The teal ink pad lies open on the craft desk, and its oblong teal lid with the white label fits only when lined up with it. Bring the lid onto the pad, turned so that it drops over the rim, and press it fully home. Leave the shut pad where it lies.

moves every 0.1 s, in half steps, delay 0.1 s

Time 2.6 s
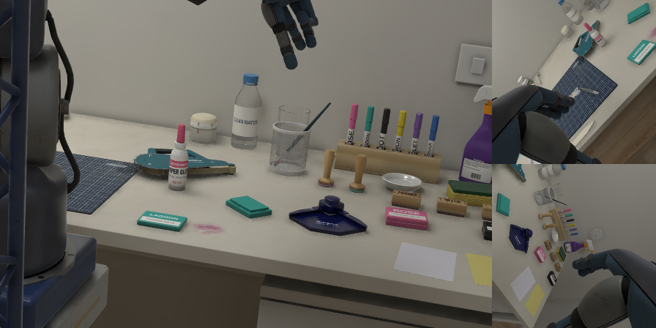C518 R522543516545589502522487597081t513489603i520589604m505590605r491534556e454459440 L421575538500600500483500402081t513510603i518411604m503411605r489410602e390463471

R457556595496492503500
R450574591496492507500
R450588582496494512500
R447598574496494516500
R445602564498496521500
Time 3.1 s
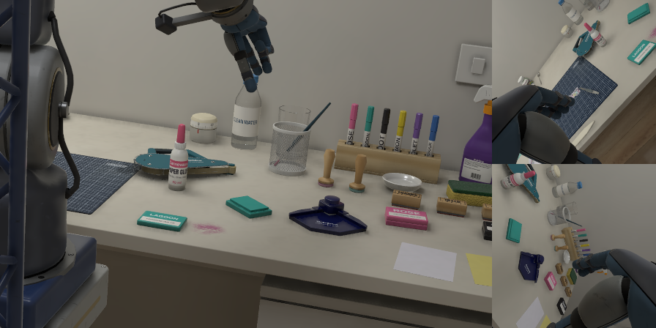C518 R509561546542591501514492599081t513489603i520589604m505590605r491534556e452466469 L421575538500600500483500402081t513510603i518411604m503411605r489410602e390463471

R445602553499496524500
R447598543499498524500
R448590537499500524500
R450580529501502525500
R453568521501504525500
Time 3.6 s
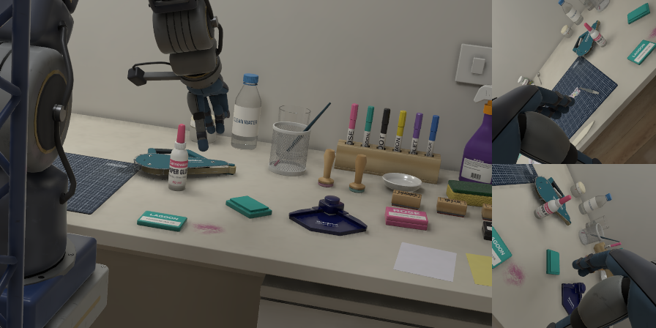C518 R495587559523597500513497599081t513489603i520589604m505590605r491534556e460479490 L421575538500600500483500402081t513510603i518411604m503411605r489410602e390463471

R460556518501504521500
R467542512501504516500
R474530507502502514500
R482520504501502512500e527518509
R490510502e516510504
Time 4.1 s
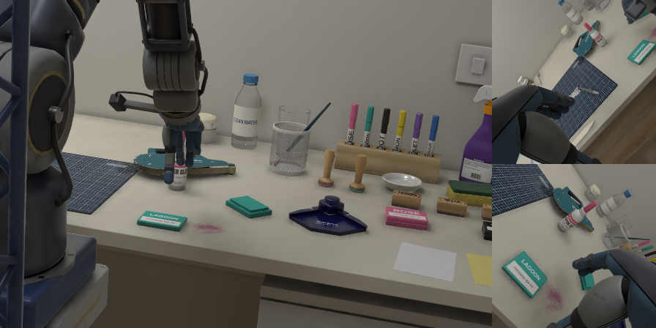C518 R482604565502600500517500599081t513489603i520589604m505590605r491534556e467488498 L421575538500600500483500402081t513510603i518411604m503411605r489410602e390463471

hold
hold
hold
R500498500
R499500502t500506501i500492501m500493500
R497506510t500511501m500489500
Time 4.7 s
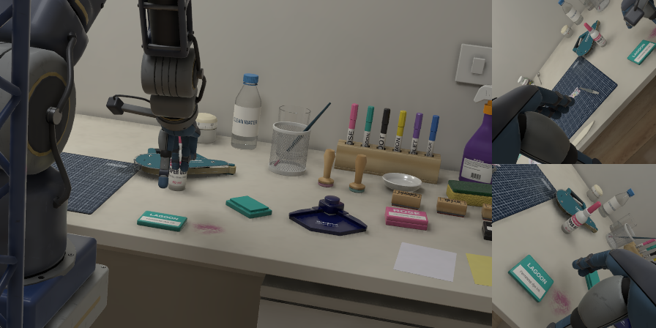C518 R481606566500600500518500598081t513489603i520589604m505590605r491534556e469490498 L421575538500600500483500402081t513510603i518411604m503411605r489410602e390463471

R493514523t500508501m500490500
R488528537t500505500i500496500m500495500
R486544546t500506501i500496500m500497500
R488556541t501520501i500489501m500491500r500500498
R492560530t500508501i500496501m500496500r500500499
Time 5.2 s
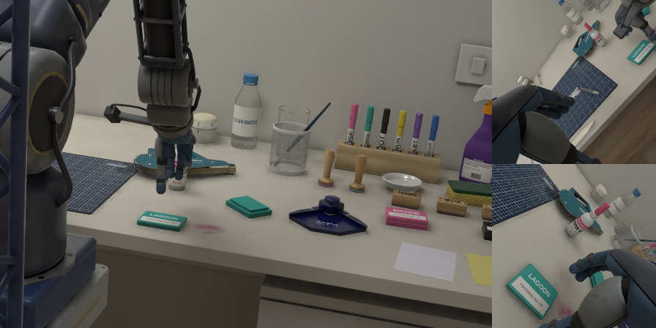C518 R479613574500600500517500598066t513500605i520579605m505579605r491534556e467497505 L421575538500600500483500402081t513510603i518411604m503411605r489410602e390463471

R496556518t500496499i500502500m500502500r501500500
R498550508r500500501
R499542502
R498532499
R500520500
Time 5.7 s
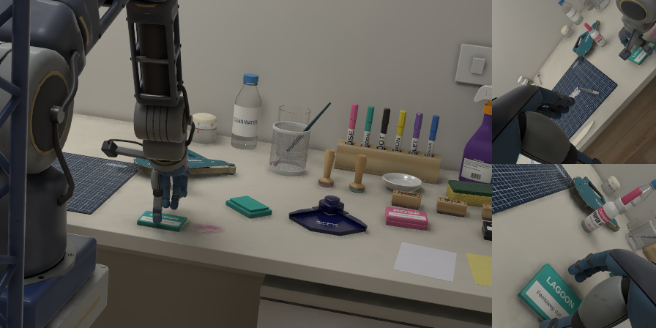C518 R477628579500600500517500598063t513502605i520578606m505578605r492534555e467511513 L421575538500600500483500402081t513510603i518411604m503411605r489410602e390463471

R501510498
hold
hold
Rt500508500i500494500m500493501
Rt500513500i500489500m500488501
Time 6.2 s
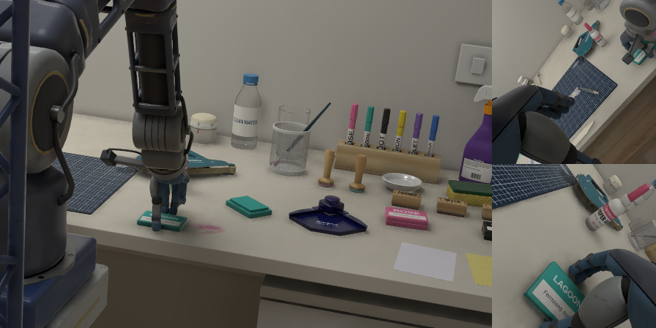C518 R477630579500600501517499598064t513501604i520578606m505577605r491534555e467513515 L421575538500600500483500402081t513510603i518411604m503411605r489410602e390463471

hold
Rt500505500i500495500m500493500
Rt500499500i500502500m500498500
Rt500504500i500499500
Rt500509499i500496499m500496499r500500498
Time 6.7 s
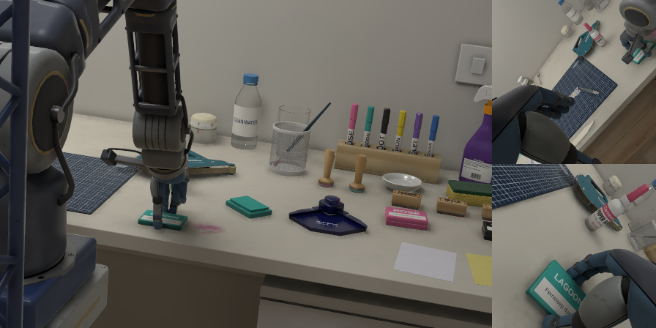C518 R477630580500600501517499598050t513508604i520570606m505571605r491534555e467513515 L421575538500600500483500402081t513510603i518411604m503411605r489410602e390463471

Rt501512499i500494499m500494499
Rm500493499r500500497
Rt501512499i499494500m500493499
R500502496r500500498
R502492496500506500500
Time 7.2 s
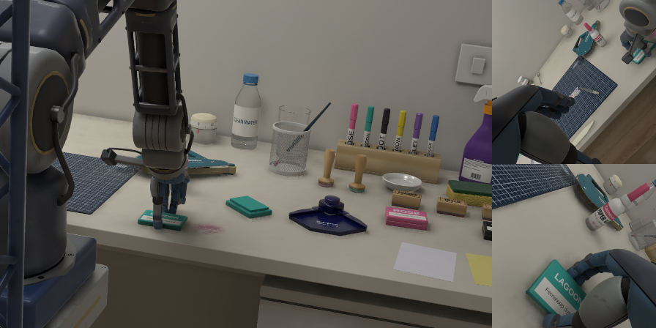C518 R477630579500600500517500598048t513509604i520570605m506570605r491534552e467513515 L421575538500600500483500402081t513510603i518411604m503411605r489410602e390463471

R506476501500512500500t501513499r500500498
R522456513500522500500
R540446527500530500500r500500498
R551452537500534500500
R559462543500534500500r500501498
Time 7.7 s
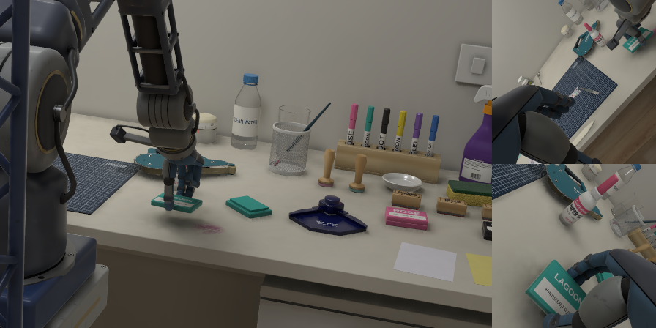C518 R484621584500600500536500593048t513510604i520570605m506570605r491534550e461509514 L421575538500600500483500402081t513510603i518411604m503411605r489410602e390463471

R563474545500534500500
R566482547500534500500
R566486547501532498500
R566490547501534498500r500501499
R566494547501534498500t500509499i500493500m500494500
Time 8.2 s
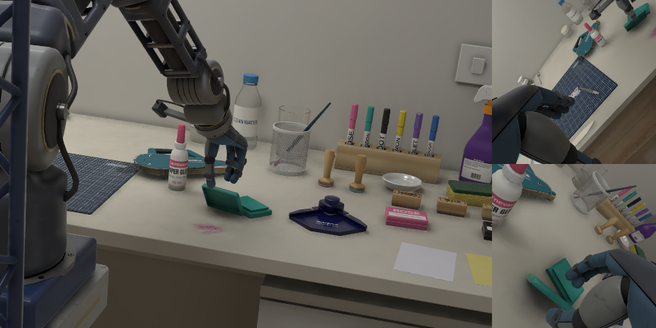C518 R502616597500600500564500577034t513518604i519565605m506565604r491535548e456518518 L421575538500600500483500402081t513510603i518411604m503411605r489410602e390463471

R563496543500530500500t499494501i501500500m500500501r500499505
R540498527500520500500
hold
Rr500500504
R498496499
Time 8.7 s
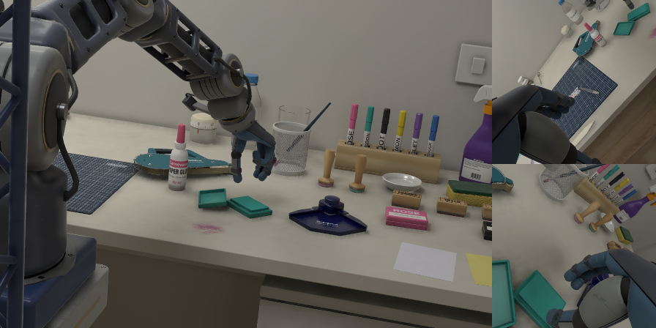C518 R513616604500600499577501563037t512515605i520564605m506564605r491534553e457534523 L421575538500600500483500402081t513510603i518411604m503411605r489410602e390463471

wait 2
Rt500498500i499503501m500498499
Rt500491501i498508501m499487492
Rt501486501i496516501m499477478
Rt501480499i495517499m500476464
Rt500484498i495515497m502485469
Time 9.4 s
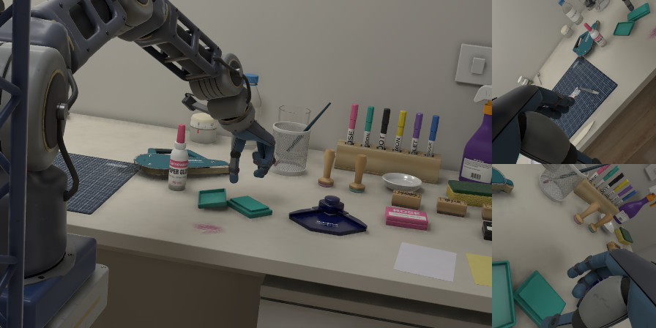C518 R513616605500600499577500563045t513504606i517577607m503546590r491534555e457534523 L421575538500600500482500402081t513510603i518411604m503411605r489410602e390463471

R501498498t500488498i496509498m501496482
Rm500498494
R499498497m500500496
hold
R498498499501492503500 L492498498
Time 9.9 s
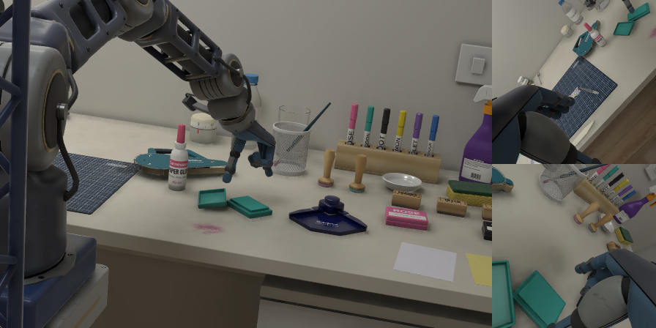C518 R513616604500600499577500563060t513490603i513587604m505536564r491534555e457534523 L421575538500600500483500402081t513510603i518411604m503411605r489410602e390463471

R496498500502480505500 L482498500
R492500503502470505500 L466498505
R488500505504466506500 L449498508
R485500508505464507500 L440498508
R483500512505464507500 L437498509
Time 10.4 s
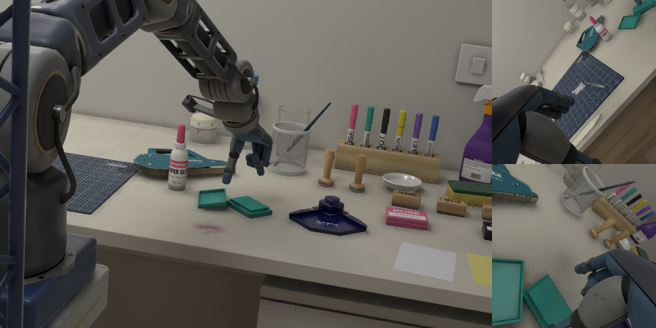C518 R511616606495600501560502580060t513489603i513587605m505537563r491534555e466529520 L412575539500600500483500402081t513510603i518411604m503411605r489410602e387463471

R481504511503464508500 L437500509
R481504511503464508500 L438500507e452502507
R484504510503462508500 L443498507e450504506
R485506508504462509500 L449498508e456504503
R488510505505464507500 L463498506e468504502
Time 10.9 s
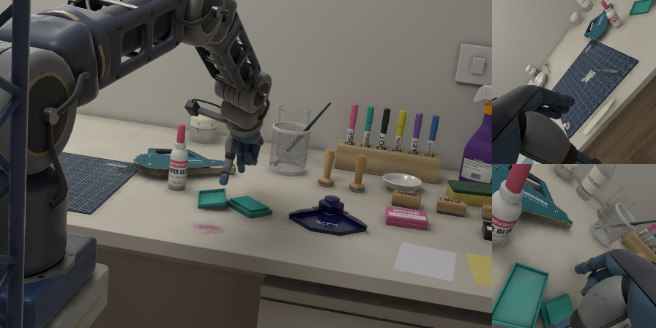C518 R505618609488599501528503596060t513489603i513587605m505537563r491534555e482531516 L396575542500600500482500402081t513510603i518411604m503411605r489410602e375463471

R489514504505464507500 L477498502
R490518502503466508500 L487498500
R493522501504468506500
R494526499503480504500
R495528497
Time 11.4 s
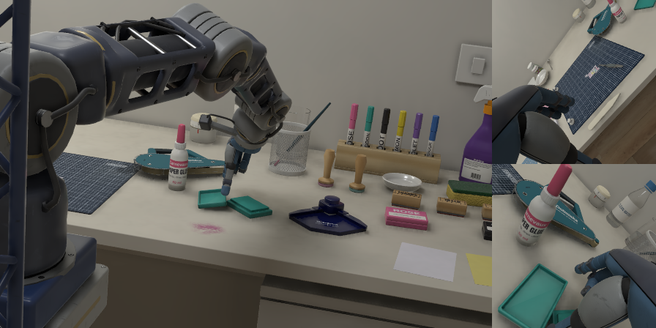C518 R503623611481598499497500600060t513489603i513587605m505537563r491534555e491546513 L392575543500600500482500402081t513510603i518411604m503411605r489410602e370463471

R492524498
R495518497
R496510498
R498504499
hold
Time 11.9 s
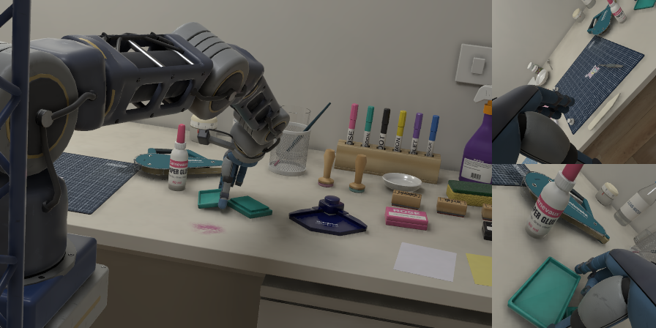C518 R502629610481598499496500600060t513489603i513587605m505537563r491534555e491552514 L392575543500600500482500402081t513510603i518411604m503411605r489410602e370463471

hold
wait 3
R497496496 L500498496
hold
hold
R501496498
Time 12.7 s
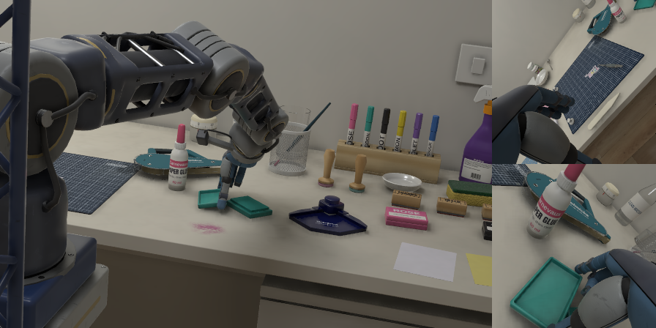C518 R501629610481598499496500600060t513489603i513587605m505537563r491534555e491552514 L392575543500600500483500402081t513510603i518411604m503411605r489410602e370463471

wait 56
Rt500509501i500493501
R499498497i500490501
Rt500508501i500495500
Rt500503501i500501500m500500499
Rt500507502i500497501m500500498r500500499
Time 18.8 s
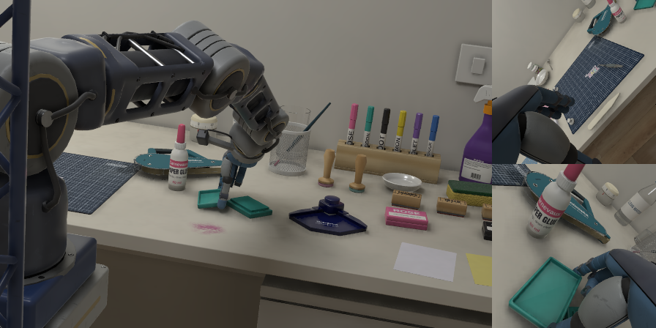C518 R501629610481598499496500600051t513495604i513581606m505537563r491534555e491552513 L392575543500600500483500402081t513510603i518411604m503411605r489410602e370463471

Rt500511502i500490502m500500497r500500497
Ri501487502
R499500497t500512502m500500497
R499500497500498500500i500492502m500500497r500500498
Rr500500498
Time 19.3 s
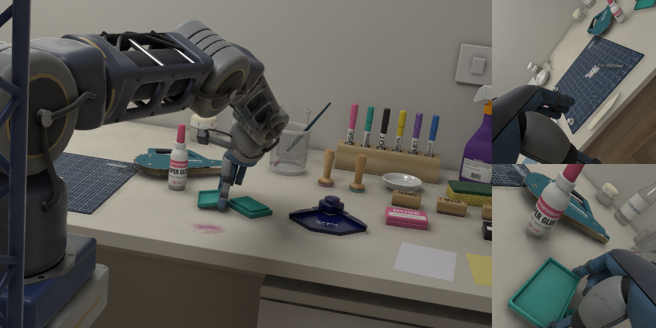C518 R502629610481598499496500600051t513495604i513580606m505537560r491534553e491552513 L392575543500600500483500402081t513510603i518411604m503411605r489410602e370463471

Rm500500497r500500498
R499492497
R499484497m500500497r500501498
R497474496504498493500
R495470493505496485500
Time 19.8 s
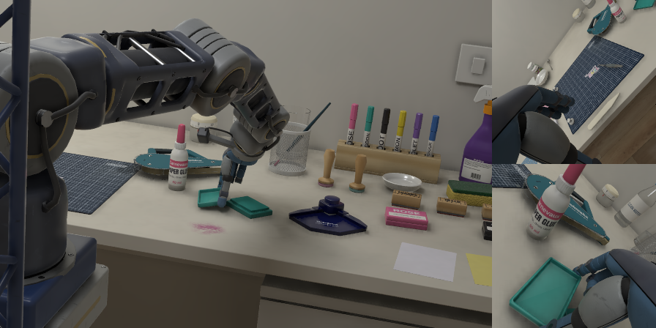C518 R501627610481598499495500600050t513497605i513582606m505537555r491534550e491551513 L392575543500600500483500402081t513510603i518411604m503411605r489410602e370463471

R493466487510494476500i500489502m500501498r500501498
R490468484512490468500
R487468480513490466500
R487470478513490466500
R487472473513490466500
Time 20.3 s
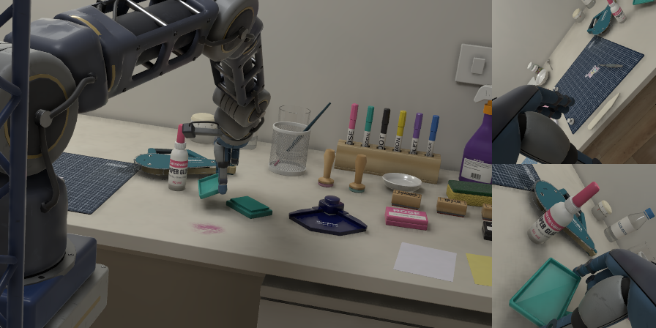C518 R500619607505600508488493599051t513496605i513581606m505538553r491536547e492530511 L392575543500600500483500402081t513510603i518411604m503411605r489410602e370463471

R484476470513490466500
R483480467513490466500
R483484467511490465500
R484490465511492465500
R482494464513492466500
